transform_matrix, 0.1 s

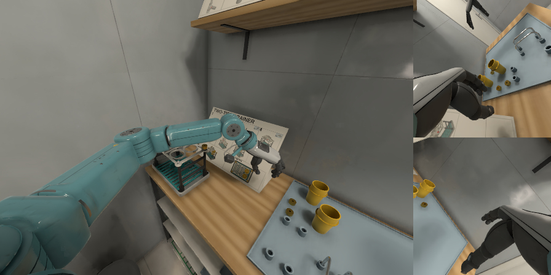R 522 -375 232, 32 -11 -94, 95 2 32, 96, tips 15 -12 123, 24 105 124, 6 106 125. L 608 79 161, 27 -8 -96, -28 95 -16, 36, tips 15 -21 124, 24 -72 125, 7 -73 126. Base. Head 34 29. Camera 186 51 508, 73 48 -49, 55 -83 0
right matrix: 0.015 0.946 0.325 0.522 0.994 0.021 -0.108 -0.375 -0.109 0.324 -0.940 0.232; gripper: 0.096; thumb: 0.015 -0.012 0.123; index: 0.024 0.105 0.124; middle: 0.006 0.106 0.125
left matrix: -0.921 -0.284 0.267 0.608 -0.315 0.946 -0.079 0.079 -0.230 -0.157 -0.960 0.161; gripper: 0.036; thumb: 0.015 -0.021 0.124; index: 0.024 -0.072 0.125; middle: 0.007 -0.073 0.126
base: 0.000 0.000 0.000
head: 0.588 0.511

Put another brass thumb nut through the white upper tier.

right matrix: 0.014 0.945 0.326 0.522 0.994 0.022 -0.107 -0.375 -0.108 0.325 -0.939 0.232; index: 0.023 0.106 0.124
left matrix: -0.958 -0.250 0.141 0.611 -0.260 0.964 -0.059 0.017 -0.121 -0.093 -0.988 0.122; gripper: 0.037; thumb: 0.015 -0.020 0.124; index: 0.024 -0.073 0.125
